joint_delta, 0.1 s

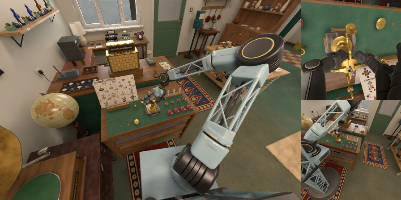R joints 50 47 64 120 -37 41 -66, 605 67 197, -2 29 -96, -16 94 29, 22, tips 0 -24 175, 30 109 169, 0 21 178, -30 112 168. Torso joints 535. Base. Head -8 49. Camera 17 192 909, 65 -9 -75, -14 -99 0

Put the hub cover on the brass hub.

R501499502500502502499504t500498500i500513490m500502500r500510493 B500500500 E499500
